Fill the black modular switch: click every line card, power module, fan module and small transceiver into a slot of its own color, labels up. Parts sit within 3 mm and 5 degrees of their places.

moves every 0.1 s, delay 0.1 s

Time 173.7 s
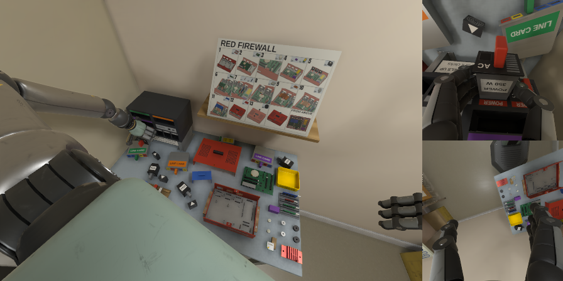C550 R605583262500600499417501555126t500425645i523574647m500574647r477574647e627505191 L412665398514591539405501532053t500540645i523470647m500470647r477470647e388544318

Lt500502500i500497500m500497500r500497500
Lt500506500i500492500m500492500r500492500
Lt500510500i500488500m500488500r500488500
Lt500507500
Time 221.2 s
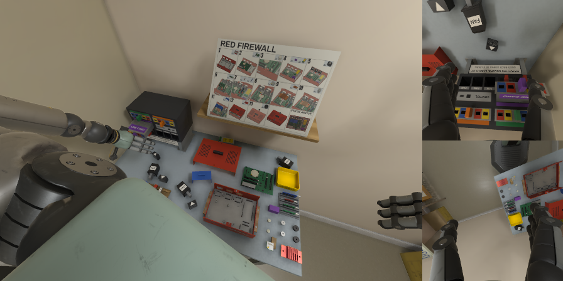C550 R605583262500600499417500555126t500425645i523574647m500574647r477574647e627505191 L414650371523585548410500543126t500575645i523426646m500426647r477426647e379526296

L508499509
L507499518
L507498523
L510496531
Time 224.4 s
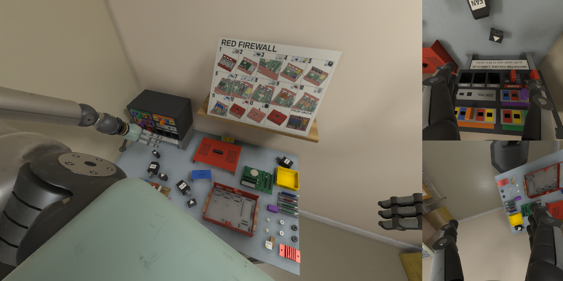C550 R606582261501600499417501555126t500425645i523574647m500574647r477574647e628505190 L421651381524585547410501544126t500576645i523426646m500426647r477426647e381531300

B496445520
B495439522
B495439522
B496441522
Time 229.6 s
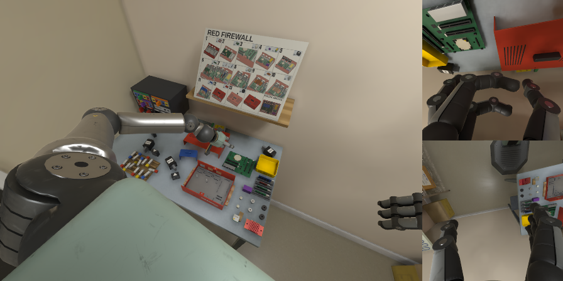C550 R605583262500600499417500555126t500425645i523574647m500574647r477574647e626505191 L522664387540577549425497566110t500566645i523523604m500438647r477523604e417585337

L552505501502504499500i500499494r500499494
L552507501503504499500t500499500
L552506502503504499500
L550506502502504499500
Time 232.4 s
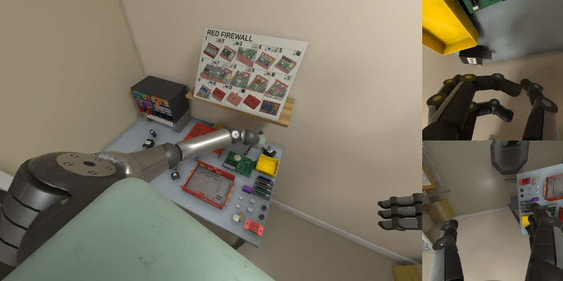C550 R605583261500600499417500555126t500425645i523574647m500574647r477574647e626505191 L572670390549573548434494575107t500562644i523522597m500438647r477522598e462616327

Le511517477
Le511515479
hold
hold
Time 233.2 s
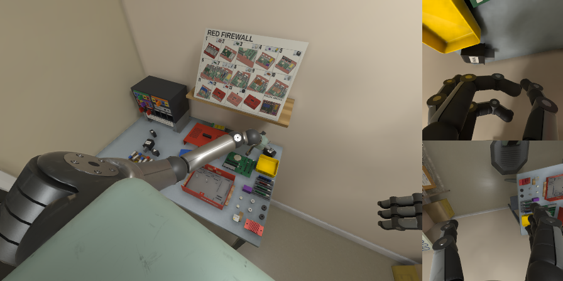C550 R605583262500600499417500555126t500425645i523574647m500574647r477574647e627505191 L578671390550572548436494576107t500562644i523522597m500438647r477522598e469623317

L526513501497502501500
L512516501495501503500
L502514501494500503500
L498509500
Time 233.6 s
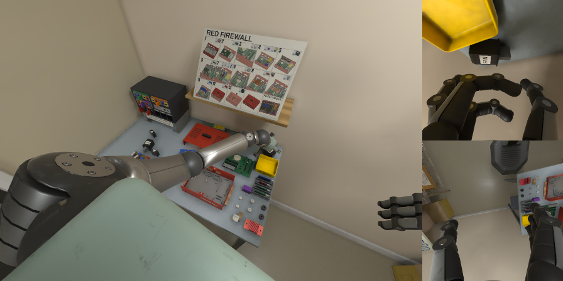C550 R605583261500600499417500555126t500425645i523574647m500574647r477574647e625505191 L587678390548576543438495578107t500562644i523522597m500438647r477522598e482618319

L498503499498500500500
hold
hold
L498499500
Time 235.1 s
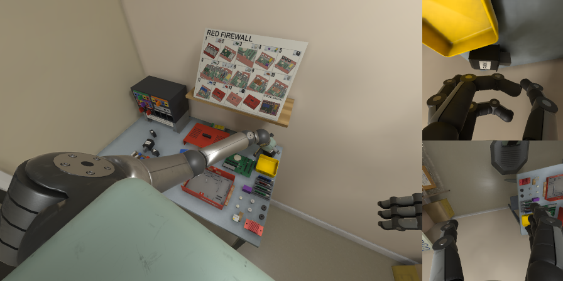C550 R605583261500600499417500555126t500425645i523574647m500574647r477574647e626505191 L588680390547578540437498578107t500562644i523522597m500438647r477522598e486616320

L501517501494499503500
L499516501494500503500
L498512500495500503500
L497506499497500502500
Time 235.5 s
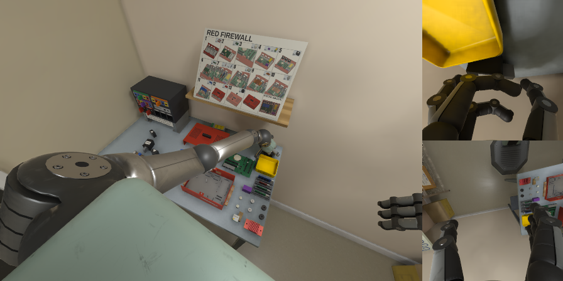C550 R605583261500600499417500555126t500425645i523574647m500574647r477574647e626505191 L589689391543585532436503577107t500562644i523522597m500438647r477522598e498606321

hold
hold
hold
hold
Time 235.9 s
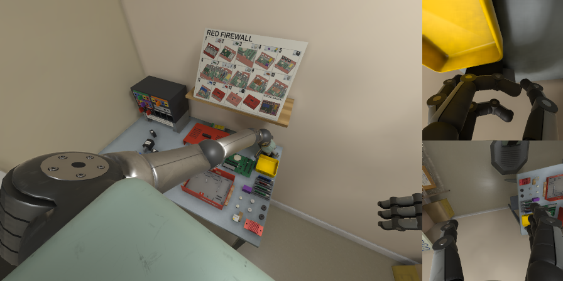C550 R605583261500600499417500555126t500425645i523574647m500574647r477574647e626505191 L589690391542586531436503577107t500562644i523522597m500438647r477522598e500605322

hold
L497498498
hold
hold
hold
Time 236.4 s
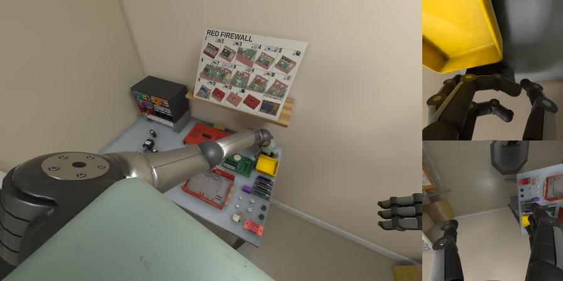C550 R605583261500600499417500555126t500425645i523574647m500574647r477574647e626505191 L589690390542586531436503577107t500562644i523522597m500438647r477522598e499606322

Lt500494500m500515501
Lm500519502
Lt500494500m500519502
L498498499t500494500m500519500
Lm500519499
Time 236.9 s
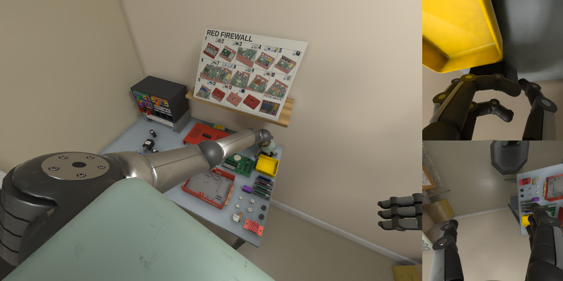C550 R605583261500600499417500555126t500425645i523574647m500574647r477574647e626505191 L589690390542586531436503577086t500557644i523522597m500454648r477522598e499606322

Lt500497499m500519499
Lm500519498
Lm500519498
Lm500519498
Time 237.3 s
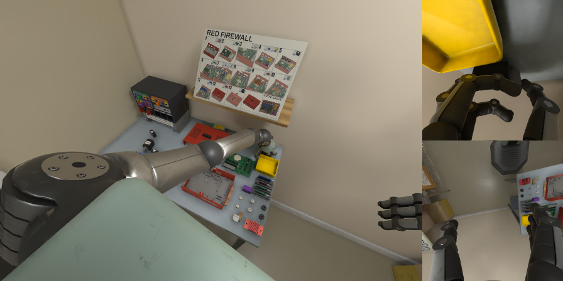C550 R605583261500600499417500555126t500425645i523574647m500574647r477574647e626505191 L589690390542586530436503577083t500560643i523522597m500460648r477522598e499605322

Lm500519497
hold
hold
L498488498502500498500
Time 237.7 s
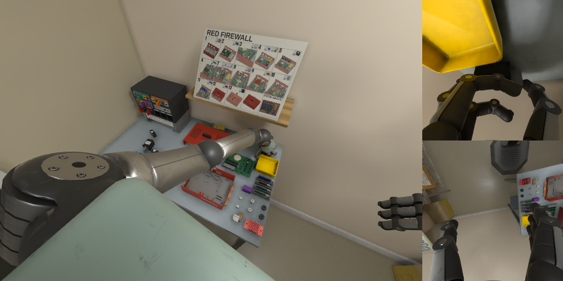C550 R605583261500600499417500555126t500425645i523574647m500574647r477574647e626505191 L589690390542586531436503577083t500563642i523522597m500462648r477522598e499605322

L498478497505500497500
L497472497509500495500
L497470496511500494500e471523493
L491473497510498495500
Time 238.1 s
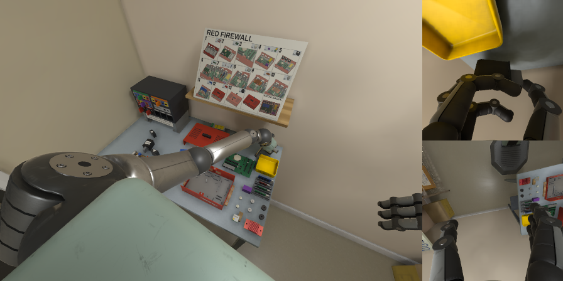C550 R605583261500600499417500555126t500425645i523574647m500574647r477574647e626505190 L588680390546579540436498577083t500563642i523522597m500462648r477522598e486616319

L484477499508496496500
L471484502504492497500
L459490504500489498500
L450492506498486498500
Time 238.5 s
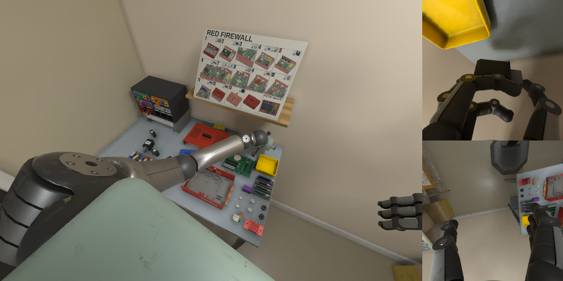C550 R605583261500600499417500555126t500425645i523574647m500574647r477574647e626505191 L579673391545574550429495571083t500563642i523522597m500462648r477522598e476621318

L447492507498485499500
L447492507498485499500
L448492507498485499500
L448492506498485499500
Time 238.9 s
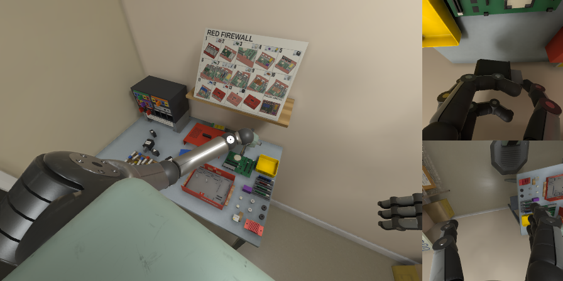C550 R605583261500600499417500555126t500425645i523574647m500574647r477574647e626505191 L554669394533575557414499551083t500563642i523522597m500462648r477522598e458627314

L448492507498485499500
L448492507497485500500e479505488
L449493507497485500500e482505488
L448494507498484499500
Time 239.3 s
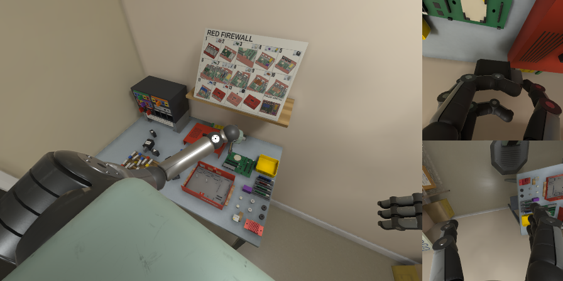C550 R605583262500600499417500555126t500425645i523574647m500574647r477574647e626505191 L534667397522577560406501534083t500563642i523522597m500462648r477522598e449629310

L448495507498485499500
L448496507498485500500
L448499507498485500500
L448501508498485499500
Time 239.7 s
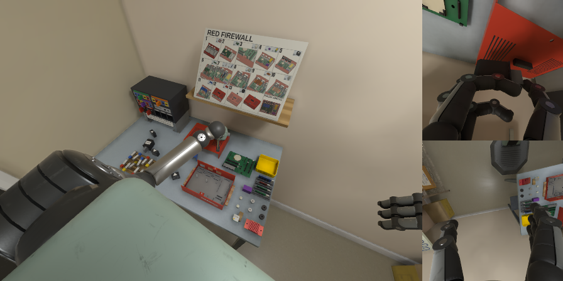C550 R605583262500600499417500555126t500425645i523574647m500574647r477574647e626505191 L511665400509579561401503511083t500563642i523522597m500462648r477522598e441630305

L447502508498484499500
L448503507498485500500
L447505508498485500500
L447506508498484499500
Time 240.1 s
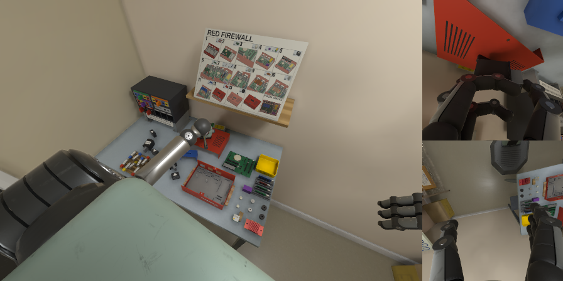C550 R605583262500600499417500555126t500425645i523574647m500574647r477574647e626505191 L485668404495581558401504485083t500563642i523522597m500462648r477522598e433631299

L449505508498485499500
L448505507497485500500
L448505507498485500500
L448505508498485500500
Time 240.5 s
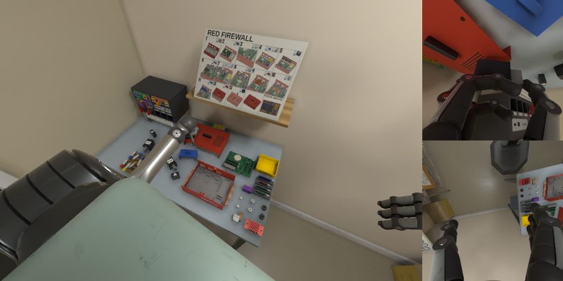C550 R605583262500600499417500555126t500425645i523574647m500574647r477574647e626505191 L465670407485583553406504466083t500563642i523522597m500462648r477522598e431631298

L448505508498485500500
L452507507498486500500
L459511506498488500500
L472520504499492500500
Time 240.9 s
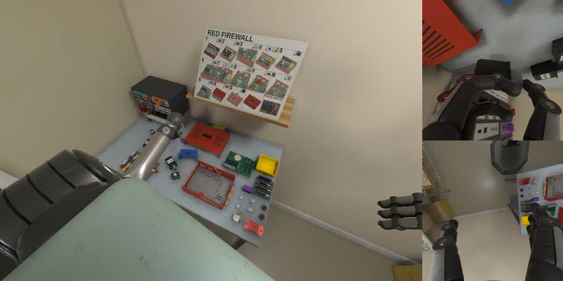C550 R605583262500600499417500555126t500425645i523574647m500574647r477574647e627505191 L444674410474585546415503447083t500563642i523522597m500462648r477522598e429630298

L486527501500496500500
L495528499500498500500
L499524499e504501501
L500516499
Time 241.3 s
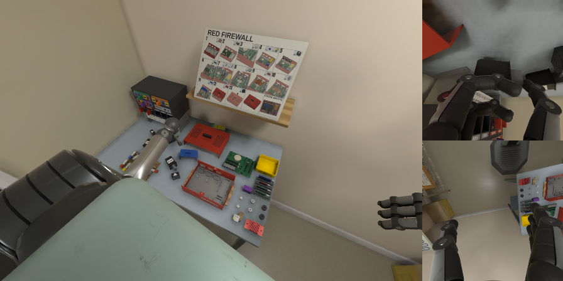C550 R605583262500600499417500555126t500425645i523574647m500574647r477574647e627505191 L438685411472586544419503441083t500563642i523522597m500462648r477522598e428629299

L501511498
L500505499
hold
hold
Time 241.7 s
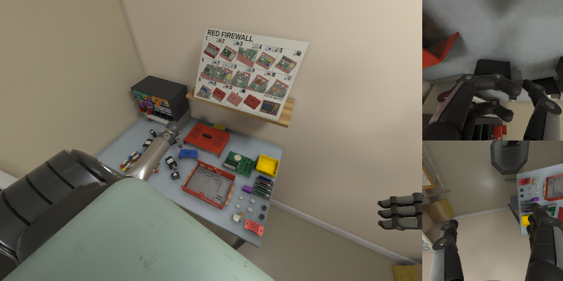C550 R605583262500600499417500555126t500425645i523574647m500574647r477574647e626505191 L438690411472585544419503442083t500563642i523522597m500462648r477522598e429629299

hold
hold
hold
L502499499
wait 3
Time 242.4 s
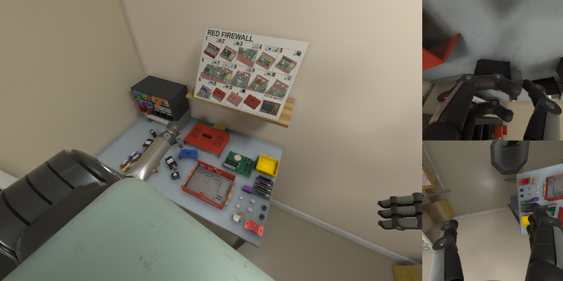C550 R605583262500600499417500555126t500425645i523574647m500574647r477574647e626505191 L439690411472585544419503442083t500563642i523522597m500462648r477522598e430629299

Lt500493502m500487500
Lt500487503m500484500
Lt500485503m500484500
Lm500484498
Lt500495500m500489499
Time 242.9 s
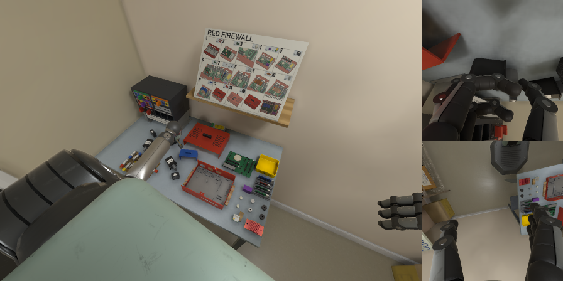C550 R605583262500600499417500555126t500425645i523574647m500574647r477574647e626505191 L439690411472585544419503442088t500554644i523522597m500449649r477522598e430629300

Lt500503498
Lt500507498m500498501
Lt500508499
Lt500506500m500500499
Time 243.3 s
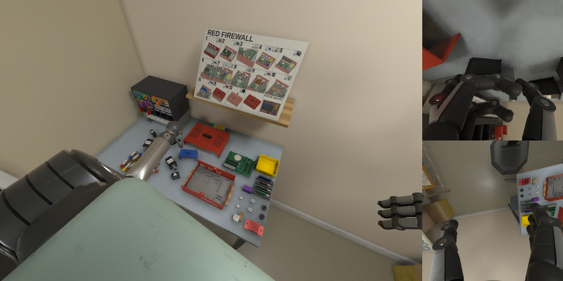C550 R605583262500600499417500555126t500425645i523574647m500574647r477574647e626505191 L439690411472585544419503442097t500552644i523522597m500438648r477522598e430629299

hold
Lt500503501
hold
L500498499m500499500
L500490499t500501500
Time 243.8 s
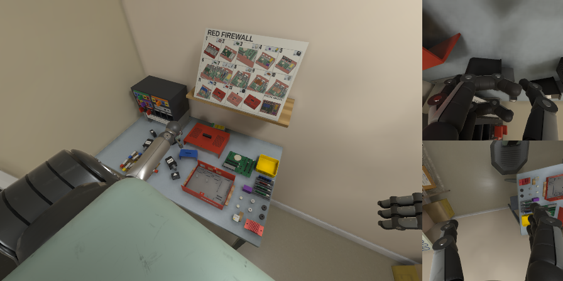C550 R605583262500600499417500555126t500425645i523574647m500574647r477574647e626505191 L439690411472585544419503442103t500559644i523522597m500438647r477522598e430629300

L500480499
L500472499
L500470499
L500473499
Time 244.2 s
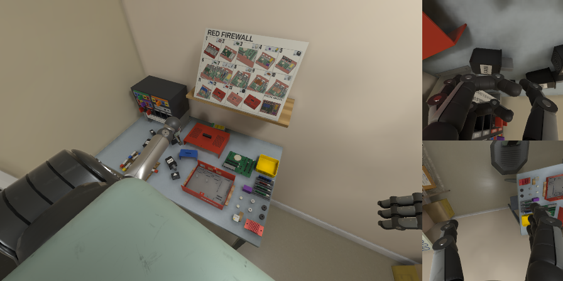C550 R605583262500600499417500555126t500425645i523574647m500574647r477574647e626505191 L439679411472585544419503442105t500560644i523522597m500437647r477522598e429629299

L500479499
L500488499
hold
hold
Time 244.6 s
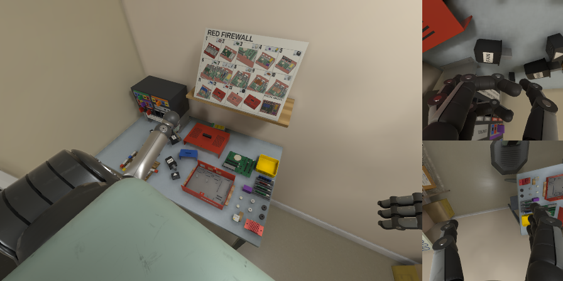C550 R605583262500600499417500555126t500425645i523574647m500574647r477574647e626505191 L439674411472585544419503442105t500560644i523522597m500437647r477522598e429629299

hold
Lt500501500i500499507m500499500r500498506
Lt500505501i500483533m500497500r500484531
Lt500510501i500437552m500493500r500437552
Lt500512501i500396535m500490500r500397535
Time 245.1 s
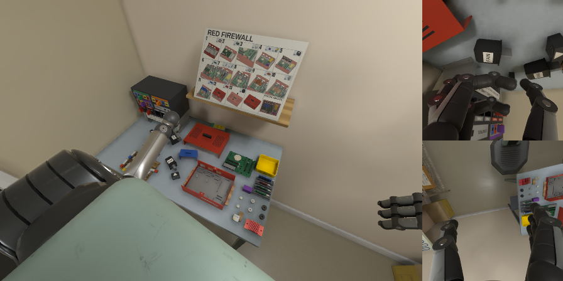C550 R605583262500600499417500555126t500425645i523574647m500574647r477574647e626505191 L439674411472585544419503442110t500563645i523516617m500435647r477516616e429629299

Lt500511500i500398506r500397507
hold
Lm500499500
Li500487491r500487491
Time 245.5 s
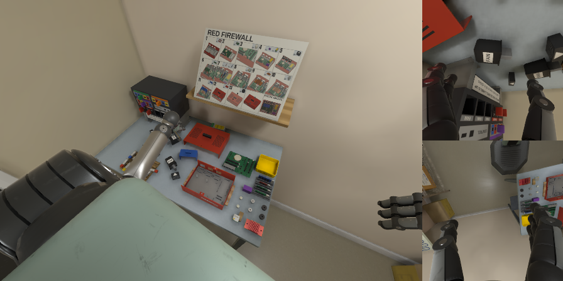C550 R605583262500600499417500555126t500425645i523574647m500574647r477574647e626505191 L439674411472585544419503442126t500576645i523410639m500426647r477409638e429629299

Li500491493r500491493
Li500493494r500493494
Li500495496e493495504
Le488492506
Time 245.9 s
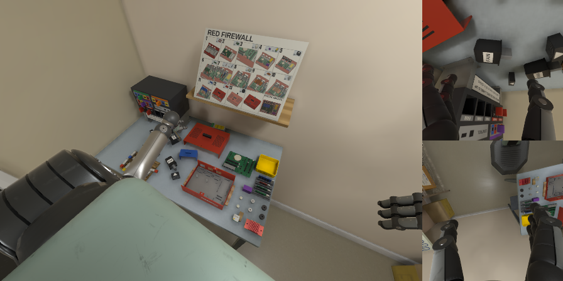C550 R605583262500600499417500555126t500425645i523574647m500574647r477574647e626505191 L439674411472585544419503442126t500575645i523400631m500426647r477399631e429629299

Lr500498498e487491508
Le489491509
L499500499e489490510
Lr500497497e489488512
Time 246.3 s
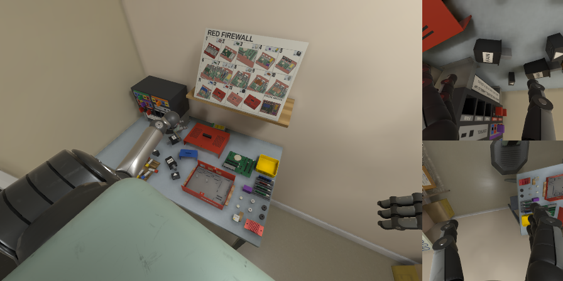C550 R605583262500600499417500555126t500425645i523574647m500574647r477574647e627505191 L439674411472585544419503442126t500576645i523398629m500426647r477399631e424626302

Le489487513
Le489486515
Le489484516
Le489482517
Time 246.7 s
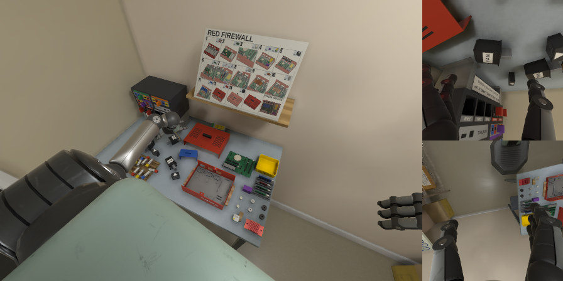C550 R605583262500600499417500555126t500425645i523574647m500574647r477574647e627505191 L439674411471585544419503442126t500576645i523398629m500426647r477399631e418620307

L499499498e489480518
Le489478518
Le490476519
L499499499e491474519
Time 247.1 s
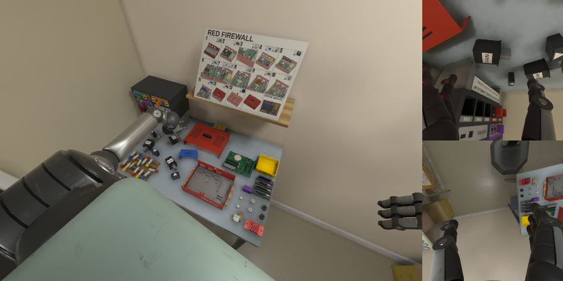C550 R605583262500600499417500555126t500425645i523574647m500574647r477574647e627505191 L439674411472585544419503442126t500576645i523398629m500426647r477399631e412611314

Le492474519
L499499498e493473518
L499499498e495474517
Le497474517
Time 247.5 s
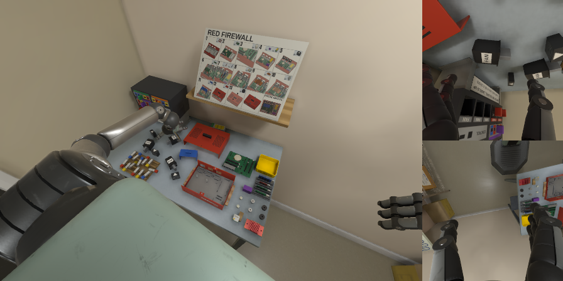C550 R605583262500600499417500555126t500425645i523574647m500574647r477574647e627505191 L439674411472585544419503442126t500576645i523398629m500426647r477399631e408600322

L499499498e499475516
Le501477514
Le502479513
L499499498e503481512
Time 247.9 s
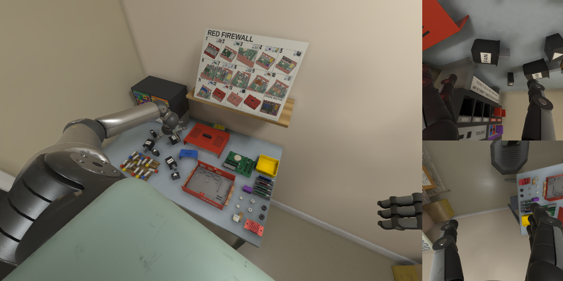C550 R605583262500600499417500555126t500425645i523574647m500574647r477574647e627505191 L439674411472585545419504442126t500576645i523398629m500426647r477399631e406589328

L499499498499500500500e503487509
Le503495505
hold
hold
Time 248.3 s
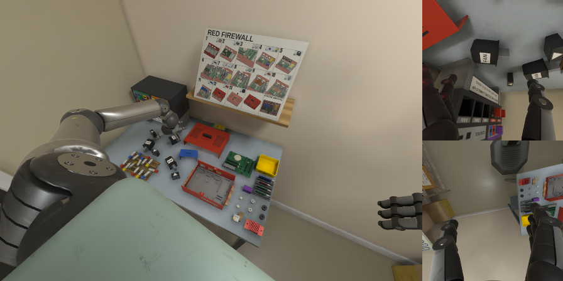C550 R605583262500600499417500555126t500425645i523574647m500574647r477574647e627505191 L439674411472585544419503442126t500576645i523398629m500426647r477399631e407582332

L498499498497506499500t500499500m500501500r500498498
L496501497493514499500t500496500m500504500
L494501497489520498500t500492500m500508500
L493502497487525498500t500490500m500510500
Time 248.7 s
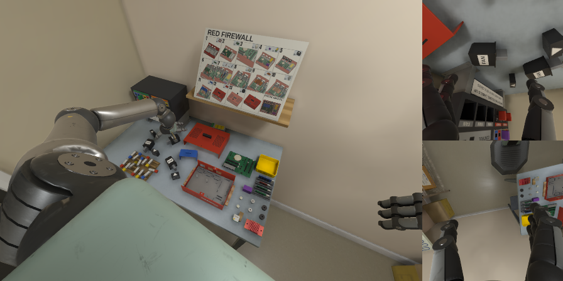C550 R605583262500600499417500555126t500425645i523574647m500574647r477574647e626505191 L438675410481590540410499457123t500571645i523398629m500431647r477400631e404579331

L493502498486529498500t500489500m500510500
L492503497486531498500t500491499m500510499
L492503496489531497500t500493499m500510499
L492504496493532496500t500494500m500511500
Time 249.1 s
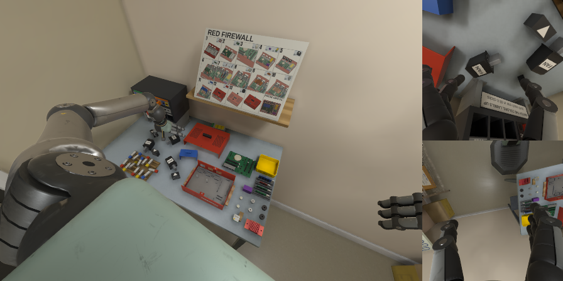C550 R605583262500600499417500555126t500425645i523574647m500574647r477574647e627505191 L435676410497596528400498495101t500561645i523398629m500442647r477400632e403577331

L492504495498533495500t500494500m500511500
L492503495502533494500t500493500m500511500
L492503495506532493500t500492500m500512500
L492504494509531491500t500491500m500512500
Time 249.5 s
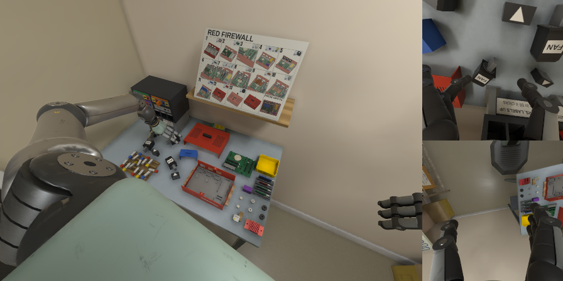C550 R605583262500600499417500555126t500425645i523574647m500574647r477574647e627505191 L432679408516596523410505543082t500555645i523398629m500455646r477400632e400574329

L492504495510529491500t500491500m500512500
L493503496510527491500t500491500m500512500
L495502496509521493500t500491500m500512500
L497501497507514495500t500491500m500512500
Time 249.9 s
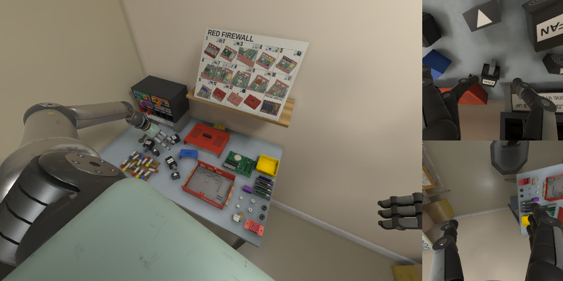C550 R605583262500600499417500555126t500425645i523574647m500574647r477574647e627505191 L430681407539589525435507576059t500546645i523398629m500469647r477400632e396573326

L498500498503508497500t500491500m500505500
L500500498501503499500t500490500m500505500
Lt500489500m500503500
Lt500488500
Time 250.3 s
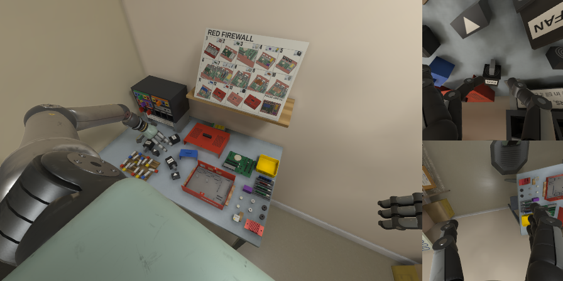C550 R605583262500600499417500555126t500425645i523574647m500574647r477574647e627505191 L429681406544586524444505583039t500534645i523398629m500478647r477400632e396573325

Lt500488500
Lt500494498i500501501m500510497r500498498
Lt500498499i500499500m500501500
L501498499t500497500r500497497
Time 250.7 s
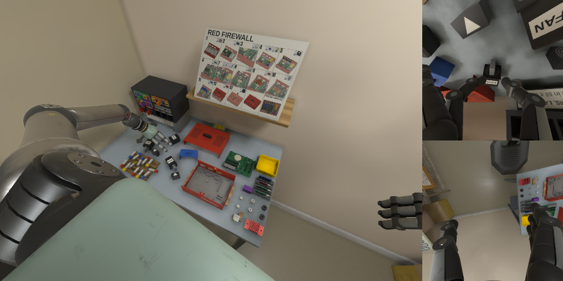C550 R605583262500600499417500555126t500425645i523574647m500574647r477574647e627505191 L429681406544586525444505582023t500525644i523397629m500484645r477401632e396573325

L505498501500499500500t500493499i500502502m500507498r500498498
L510498503t500485496i500505504m500520492r500501501
L512499504500498500500t500499500i500499499m500497500r500497497
L511499504i500498498m500490503
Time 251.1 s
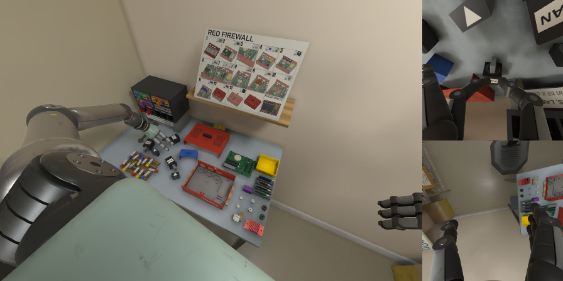C550 R605583262500600499417500555126t500425645i523574647m500574647r477574647e627505191 L432681408544586525443505582006t500517643i523400632m500493642r477402633e396574325

L506499501t500506502
hold
hold
hold
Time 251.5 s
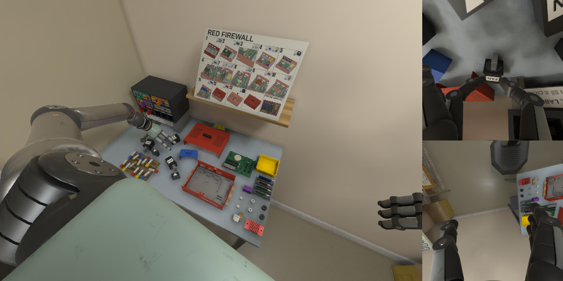C550 R605583262500600499417500555126t500425645i523574647m500574647r477574647e627505191 L434681409543587525442505581024t500521645i523398629m500480647r477401633e397575326

L501499499
L501500499
L501506499
L501512498
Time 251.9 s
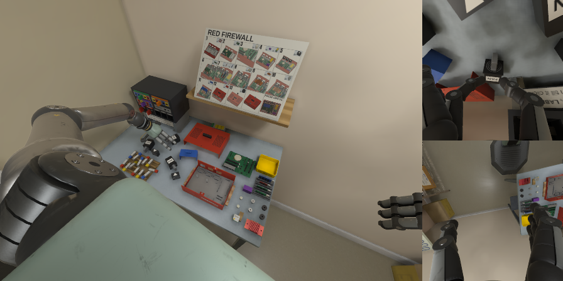C550 R605583262500600499417500555126t500425645i523574647m500574647r477574647e627505191 L434682409543586525442505581025t500522645i523398629m500480647r477402633e398575326

L501515498
L500516499
L500515499
L500512499
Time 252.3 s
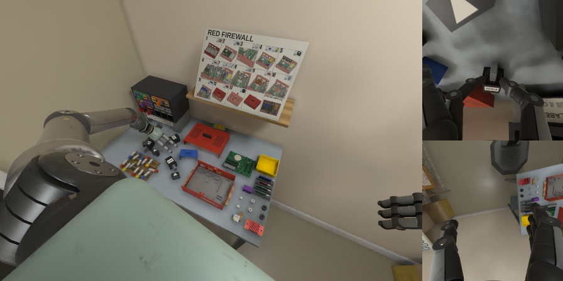C550 R605583262500600499417500555126t500425645i523574647m500574647r477574647e627505191 L434690409543586525442506581025t500522645i523398629m500480647r477402633e401581328

L501507498501500500500
hold
hold
hold
